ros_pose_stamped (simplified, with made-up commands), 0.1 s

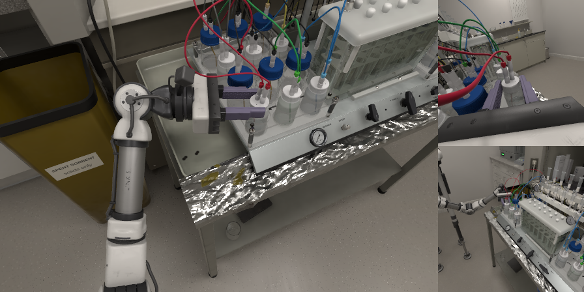R 584 502 908, 93 -35 -8, -35 -94 -1, 37. Camera 379 208 1283, 22 52 -83, 91 -41 -1
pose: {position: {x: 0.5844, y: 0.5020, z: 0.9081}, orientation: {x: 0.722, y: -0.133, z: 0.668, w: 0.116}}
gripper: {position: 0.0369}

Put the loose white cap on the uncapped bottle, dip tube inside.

pose: {position: {x: 0.5895, y: 0.5087, z: 0.8985}, orientation: {x: 0.731, y: -0.143, z: 0.656, w: 0.119}}
gripper: {position: 0.0269}
